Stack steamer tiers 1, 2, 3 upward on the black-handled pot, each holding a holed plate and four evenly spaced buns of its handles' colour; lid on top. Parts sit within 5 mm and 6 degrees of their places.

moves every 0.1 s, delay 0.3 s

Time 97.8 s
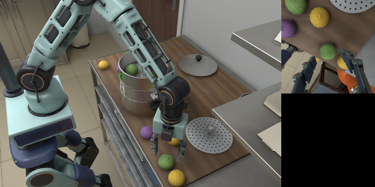C542 R521677369500600500594500467071e468553413

hold
R500505500
R500511500
R500518499
R500523500
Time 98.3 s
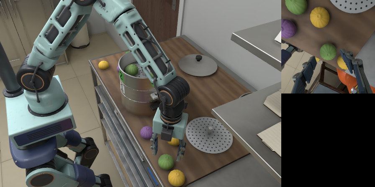C542 R521677369500600500594500467071e468553413

R500522500
R500517500
R500510500
hold
R500500500
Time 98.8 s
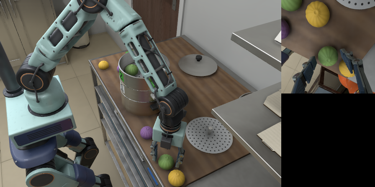C542 R521688369500600500594501467071e474558410

R500500500500500500482
hold
hold
hold
R500499500
R500489500
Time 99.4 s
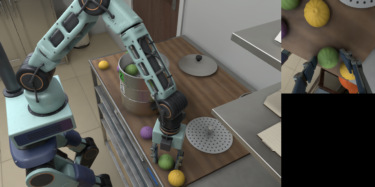C542 R521689369500600500594500467058e474558410

R500476500e489489506
R500462500e483484508
R500454500e479482507
R500456500e480484505
R500465500e484488504
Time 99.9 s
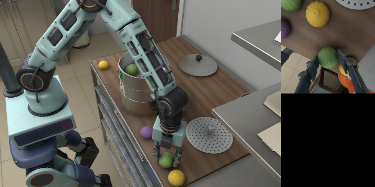C542 R521682369500600500594500467054e469554412

R500480500
hold
R500499500
hold
hold
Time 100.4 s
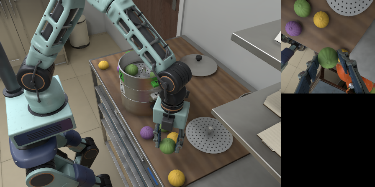C542 R521664369500600500594500467053e462548414

R499492503
R498480509
R495471519
R492468530
R489468538
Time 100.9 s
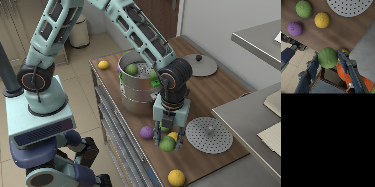C542 R521660370500600500594500467053e459546415

R488471540
R488474542
R488476543
R487477543
R486478543
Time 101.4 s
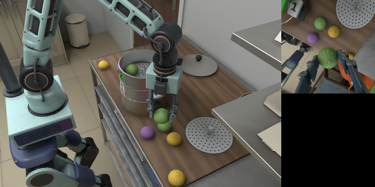C542 R516643390500600500594500467053e441537420

R486479543
R486480545
R485484545
R484487546
R484494546
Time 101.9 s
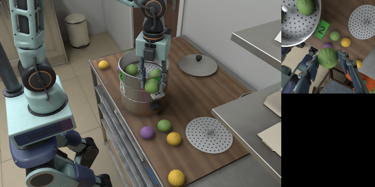C542 R507630417500600500594500467053e425533418

R483503544
R486519535
R490534523
R495541511
R498542503
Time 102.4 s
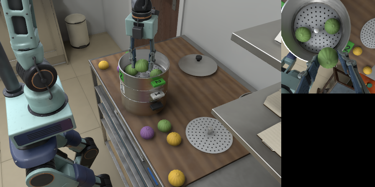C542 R499631437500600499595500467053e419532417

R500533500
R500523500
R500512500
hold
R500500500
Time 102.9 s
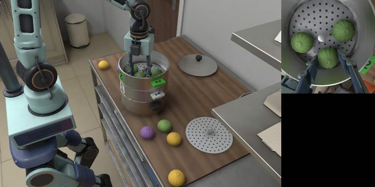C542 R498650440499600500594501467053e426534423

hold
R500500500500500500515
hold
hold
hold
R500499500
